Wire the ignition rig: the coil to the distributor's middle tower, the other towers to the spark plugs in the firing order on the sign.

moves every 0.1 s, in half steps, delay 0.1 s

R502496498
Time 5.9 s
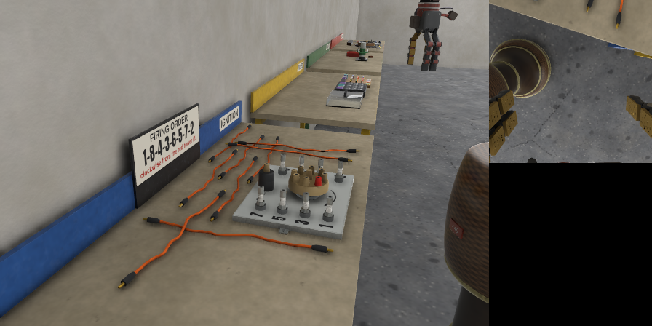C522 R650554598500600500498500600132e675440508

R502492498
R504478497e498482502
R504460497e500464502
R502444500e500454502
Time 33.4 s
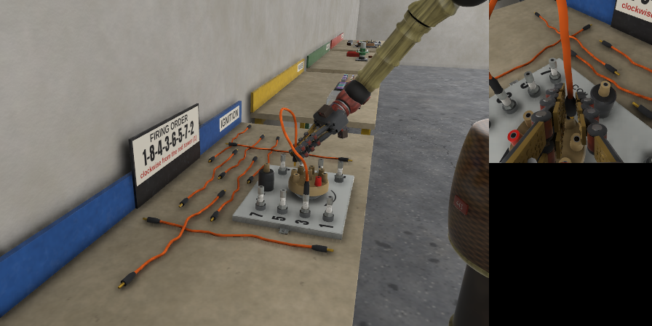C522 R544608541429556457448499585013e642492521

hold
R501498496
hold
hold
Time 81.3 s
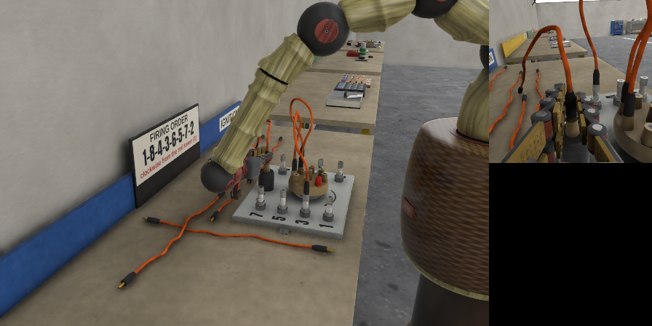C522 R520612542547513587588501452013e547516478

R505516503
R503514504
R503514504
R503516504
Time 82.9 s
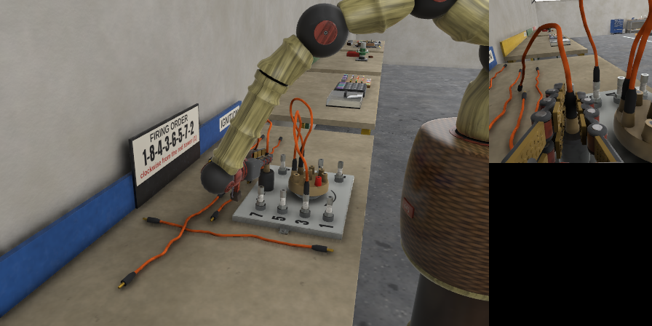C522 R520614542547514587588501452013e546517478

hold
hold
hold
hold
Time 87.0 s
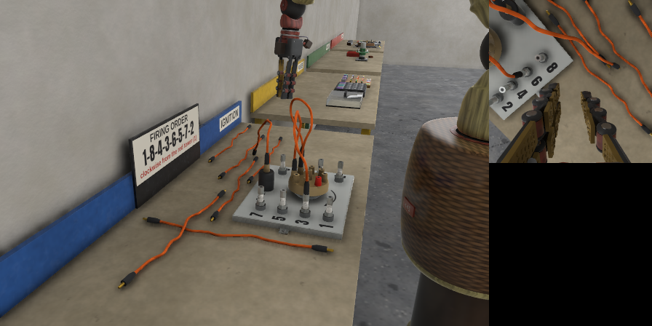C522 R539578603492599493440501580027e598454537

R530586567499438504500
R527588566498438502500
R522586551500450502500
R514582530500468502500
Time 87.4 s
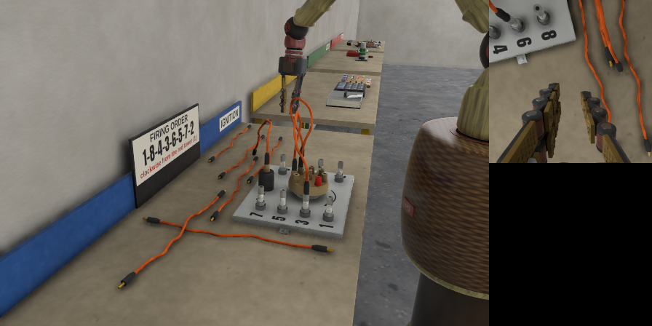C522 R545596618494599488411501546027e597471552

R507566507502484502500
R503546495502492502500
R500522492
R501508496
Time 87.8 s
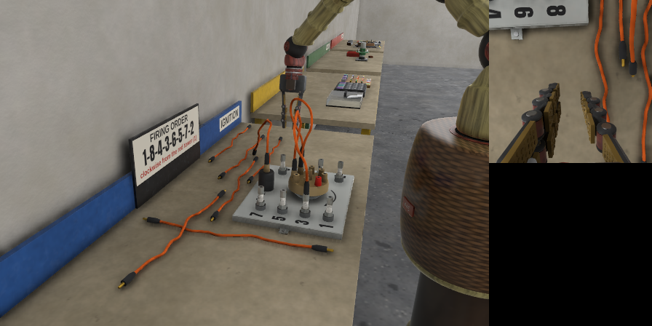C522 R547611622495599486405500531027e595482557

hold
hold
hold
hold
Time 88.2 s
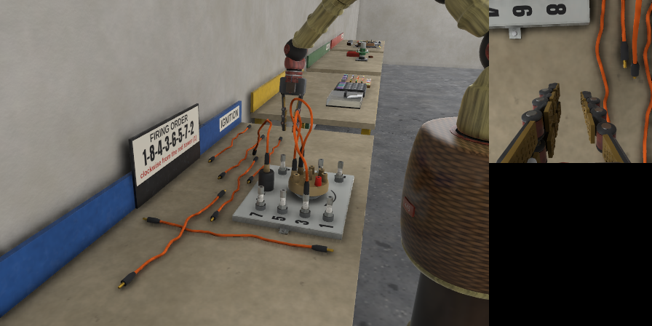C522 R547612622495599487405500531027e595483558

R501494496
R501494494
hold
hold
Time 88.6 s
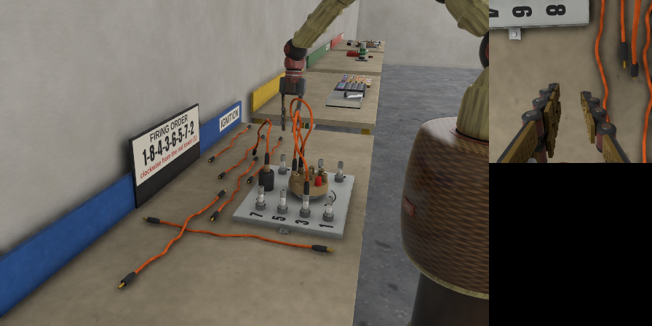C522 R547612622495599487405500531027e595483557

Re492498510
hold
R501492494
R491482484500498500500
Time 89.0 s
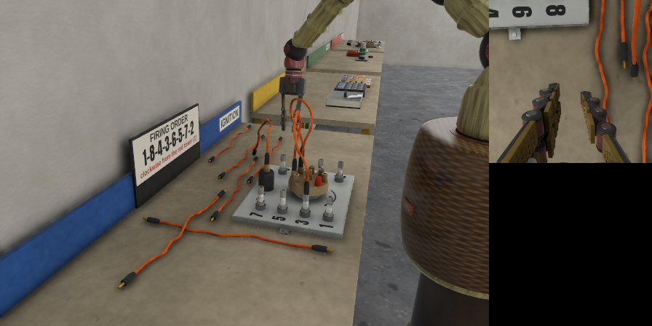C522 R547612622495599487405500531027e594482558

R476468472502496500500
R462456461504492499500
R452446453504490499500
R444440446502488500500
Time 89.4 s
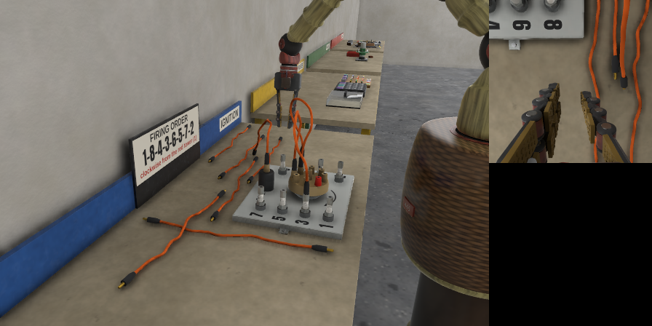C522 R541606616496599488404499527027e592477554

R444440446502488500500
R452446454502490500500
R462456463502492500500
R474468473500494500500
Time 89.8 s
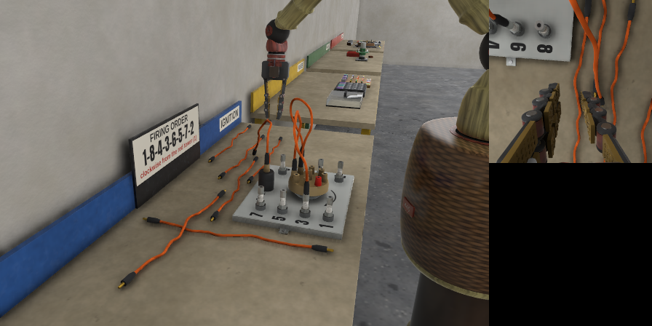C522 R529595606498600490402500520027e588470545

R482476481500496500500
R492486489
hold
hold
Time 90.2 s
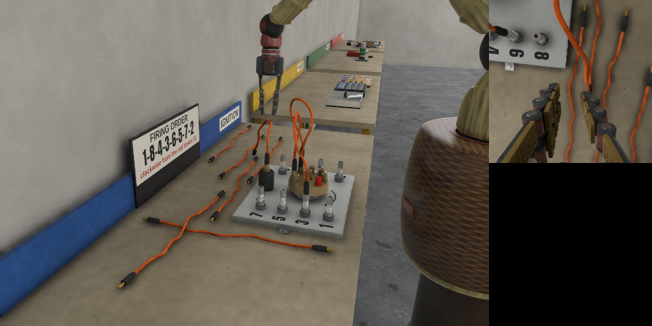C522 R526591603498600491402500517027e586467542

hold
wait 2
B498497500
B495491500
B491485500
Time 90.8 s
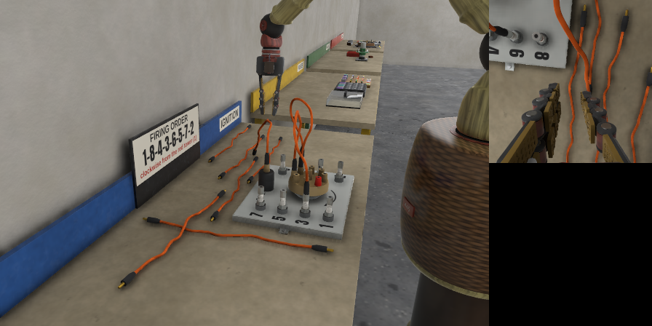C522 R526591603498600491402500517027e586467542

B488480500
B484476500
B481472500
B479468500
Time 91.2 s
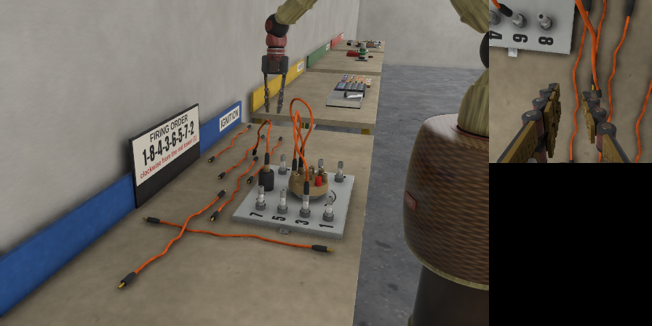C522 R533592615498600490402500517027e593468553

B478464500
B476461499
B474459499
B473458500
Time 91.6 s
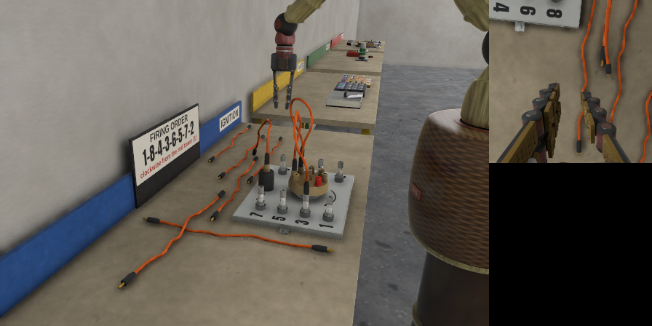C522 R541592628498600490402500517027e600468565

B474458500
B474459500
B474460499
B475462500
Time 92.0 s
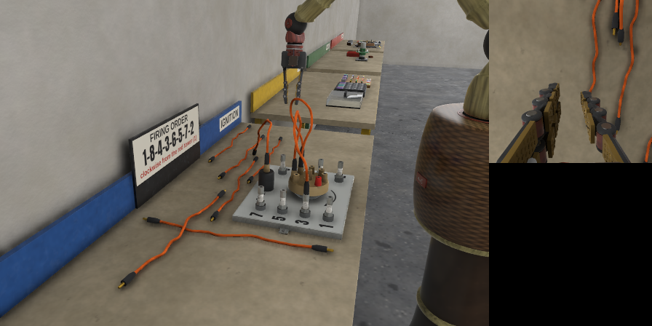C522 R551591646498600490402500517027e610467583

B478464500
B480468500
B482472500
B485476500
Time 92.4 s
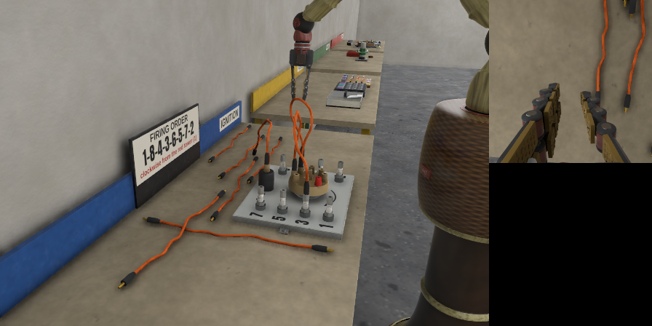C522 R560592661498600490402500518027e619467598

B488480500
B491486500
B495492500
hold
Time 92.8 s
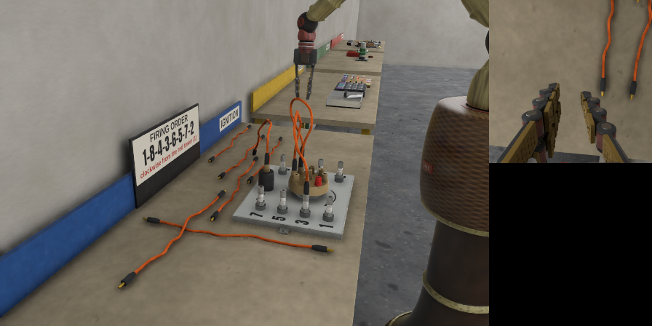C522 R565592668498600490402500517027e624467606

hold
hold
hold
hold
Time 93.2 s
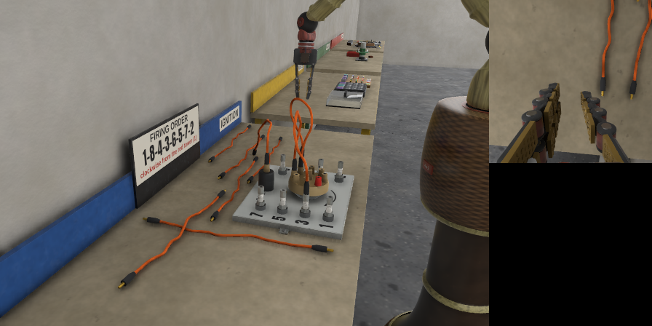C522 R564591668498600491402500517027e625467607

R489504488498498500500
R469512469498494500500
R449522451498490500500
R435528442496486501500
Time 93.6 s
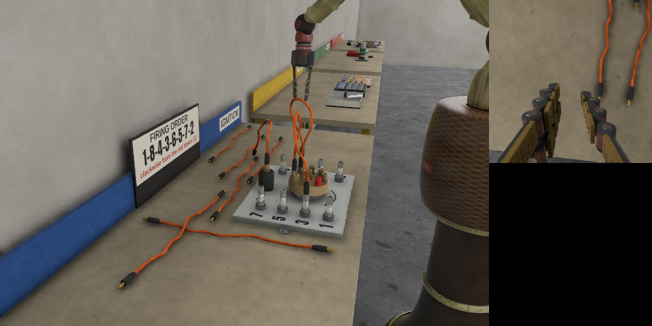C522 R560594665498599489401500515027e623469607

R428534435494484501500
R423534432492484502500
R422534428490484502500
R422534428488484502500
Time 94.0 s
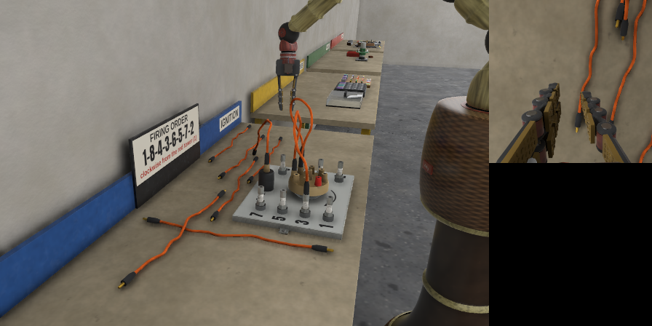C522 R544601652500599484400500504027e613477603

R420532428490482502500
R418528429492482502500
R418524427496484501500
R422526428500486502500
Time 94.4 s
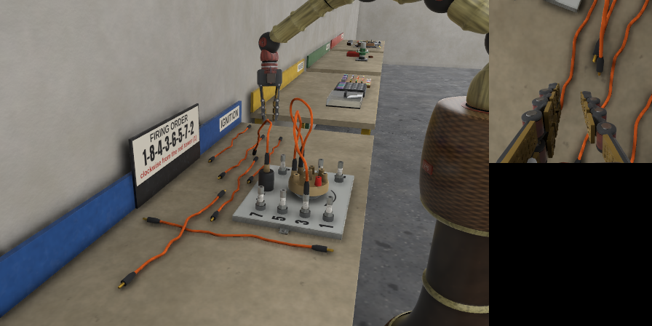C522 R526608638502598478400500491027e602489599

R441536440500488502500
R465544458500492502500
R489542476
R500530488
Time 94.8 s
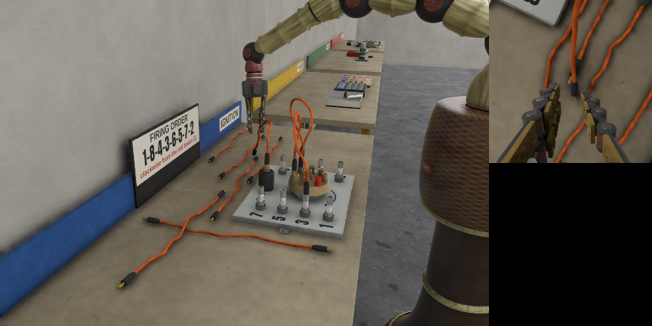C522 R515617627504598479401501483027e593501593

R505516495
hold
hold
hold
hold
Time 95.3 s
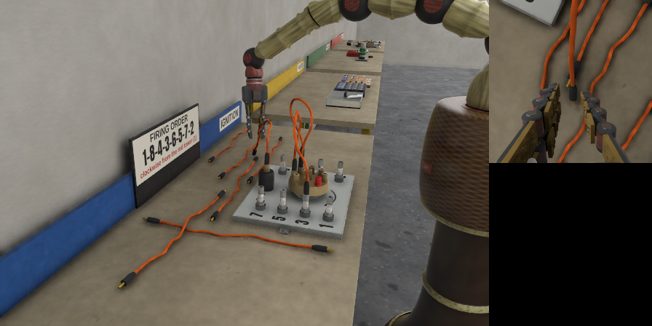C522 R515621626503598479401500483027e593503593

hold
R504496499
hold
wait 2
R503508495
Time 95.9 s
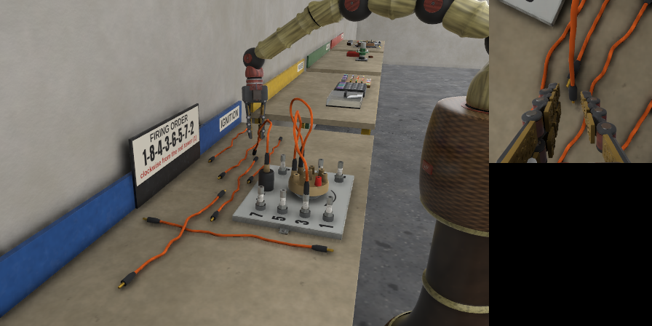C522 R515621626503598479401500483027e593503593

R501520494498500500500
R500536492
R500544492496500501500
R502544489
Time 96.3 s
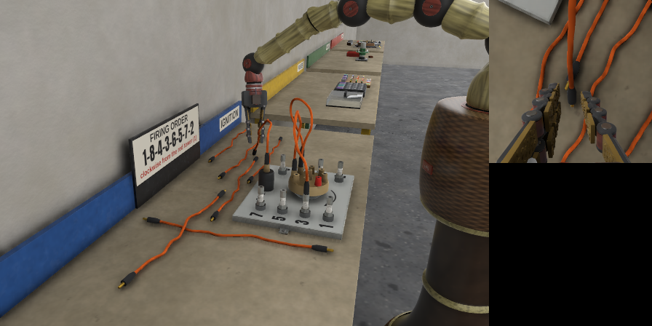C522 R514627625504597477401500483027e592508593

R504536489
R504524491500500500500
R505514493
R503504495
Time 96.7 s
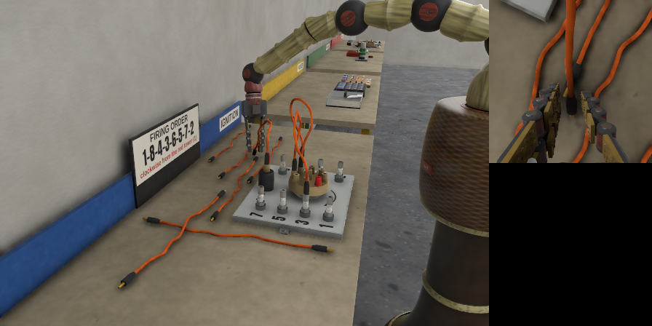C522 R514635624504597476401500483027e591514593

hold
hold
hold
R504496497500500500473
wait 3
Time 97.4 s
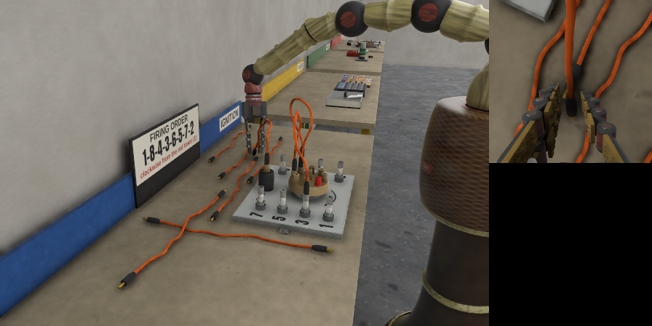C522 R515635624504597476401500483027e591515593

hold
hold
hold
hold
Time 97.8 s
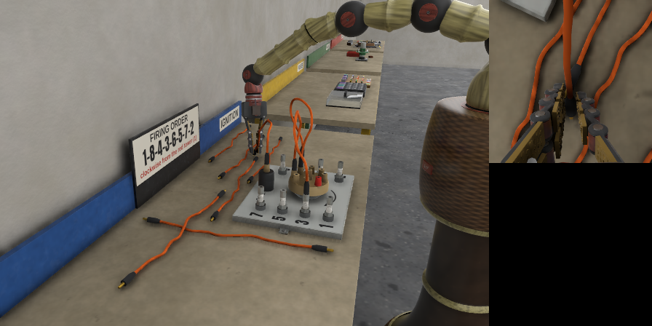C522 R515635624504597476401500483014e591515593

hold
hold
hold
hold
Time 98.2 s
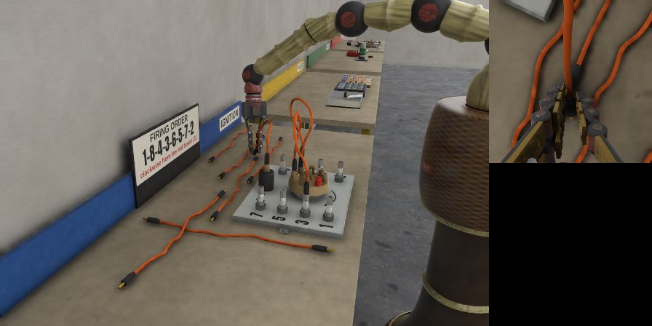C522 R515635624504597476401500483013e591515593

hold
hold
R504472497
R505444497502502502500
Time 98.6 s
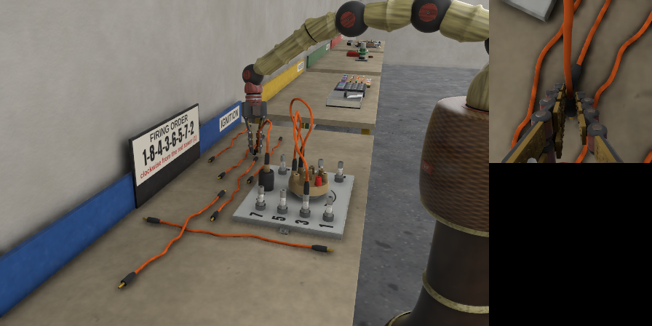C522 R515635624504597476401500483013e591515593

R511412492502510502500
R522400479502518502500
R533404469503532504500
R543416459505546503500
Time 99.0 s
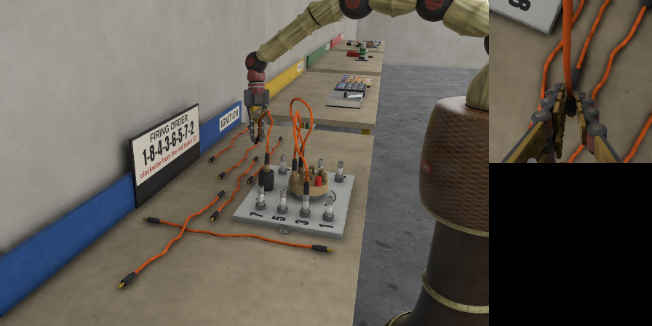C522 R516621622501597477400498490013e594498591

R552424453505554503500
R553424451507558503500
R553426451507560503500
R551426449507562505500
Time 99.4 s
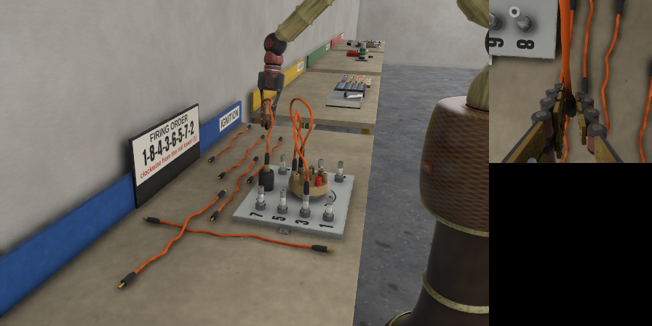C522 R526605613489598483404494527013e605471583

R551426449505562505500
R553426449505560505500
R553430451507560503500
R551430449507562503500
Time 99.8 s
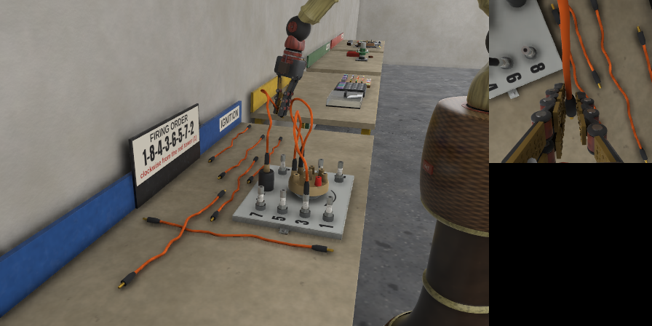C522 R538588601479598497429487569013e622446568

R553434447505562503500
R552440445505562505500
R554448444503562504500
R554456442501562504500
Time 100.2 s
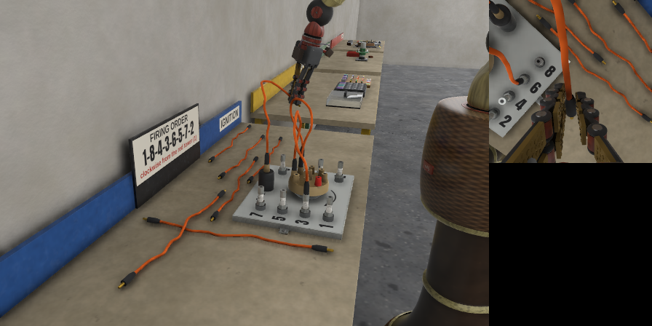C522 R547577592477597509461482591013e633436558

R554466444501562504500e540470455
R554474444501562506500e535478458
R552482445499564506500e531486463
R552490443497564507500e528492468
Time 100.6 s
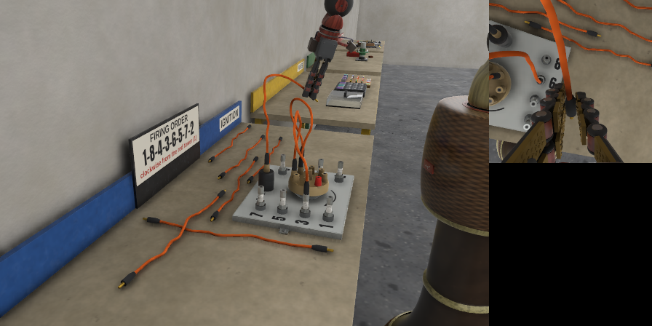C522 R558570580479596520505480598013e644429548

R550494443497564507500
R549498441498562509500
R547508431499560515500
R545518420502560520500
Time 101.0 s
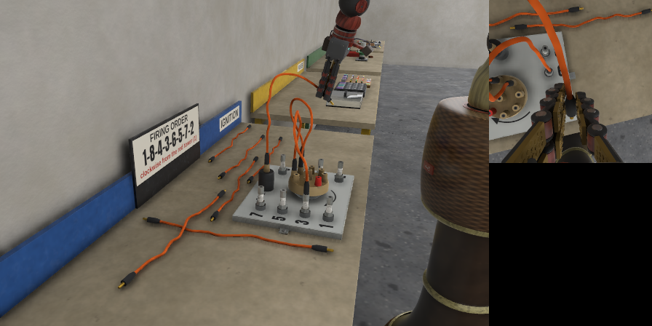C522 R569569566485595529553483583013e652428540

R533530408509550525500
R519540402514538528500
R504554399521524533500
R492564400525512536500
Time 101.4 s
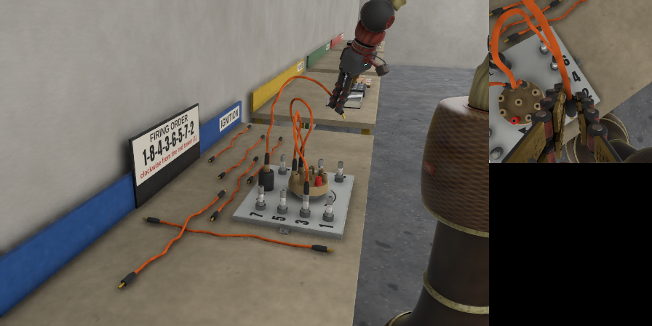C522 R574575549481590540577488563013e653433532

R484570399528502537500
R478572402530496539500
R465576427529494535500
R445580470526494529500
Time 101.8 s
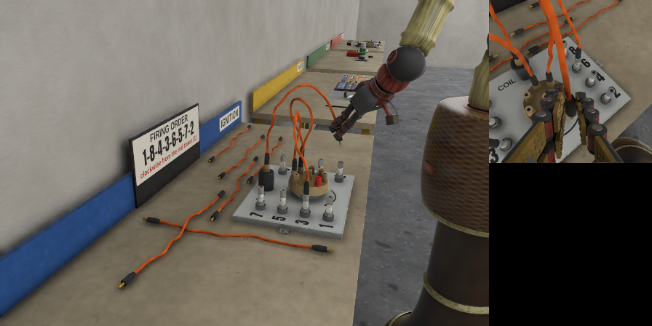C522 R570592525460568561582496558013e641458508

R436570517516496521500
R443550550506496511500
R457526560
R472514553
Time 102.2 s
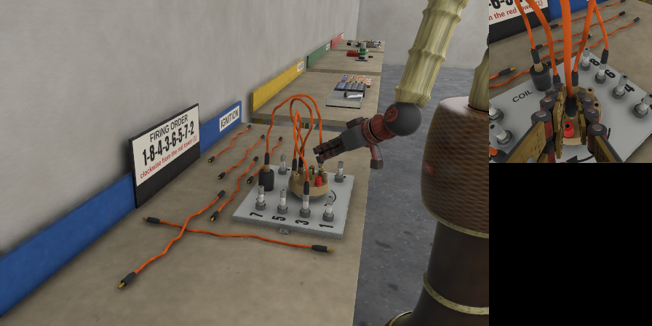C522 R558604526451555567580499559013e632472504

R484506534
R493502514
hold
hold
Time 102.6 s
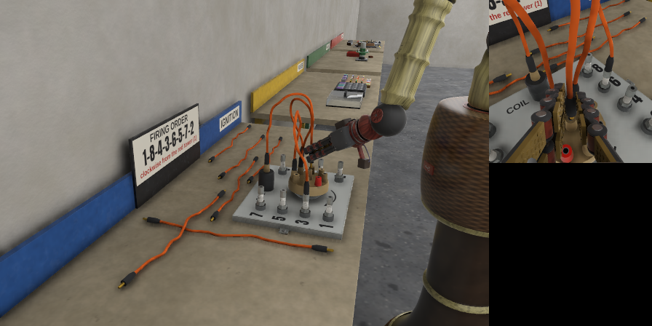C522 R554607533450556566580500560013e629474507

Re518520511
Re518520511
hold
R503496504
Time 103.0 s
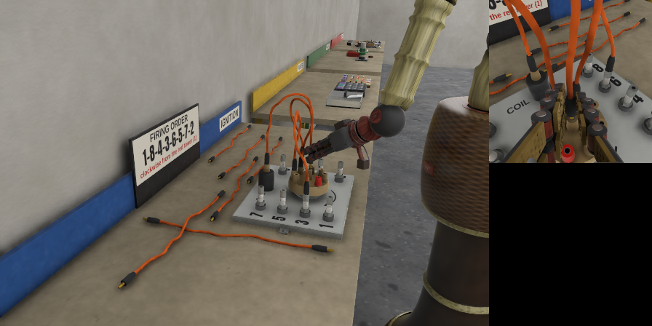C522 R554607533450556567580500560013e630475508

Re504512501
hold
hold
hold
